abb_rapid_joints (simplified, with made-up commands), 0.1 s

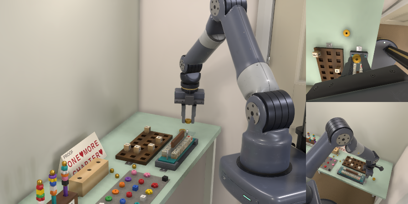R joints 91 50 82 0 47 -153, 51 -490 91, 0 -1 -100, -89 46 0, 24. Torso joints 532. Base. Camera 940 1095 836, -40 -85 -35, -91 42 2
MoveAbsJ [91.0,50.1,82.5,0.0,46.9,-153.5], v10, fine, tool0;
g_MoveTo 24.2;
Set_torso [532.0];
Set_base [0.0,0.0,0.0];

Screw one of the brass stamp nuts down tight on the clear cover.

MoveAbsJ [89.6,47.8,86.8,0.2,45.0,-162.2], v200, fine, tool0;
g_MoveTo 0.0;
Set_base [0.1,0.2,0.0];
